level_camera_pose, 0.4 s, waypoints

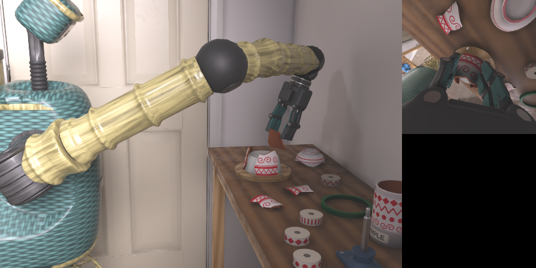R 248 341 1349, -35 94 -7, 63 18 -75, 49. Camera 459, 0 25 97, 100 0 0
R562585587465594493563518425049

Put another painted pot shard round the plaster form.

R566588586454588490565526429040
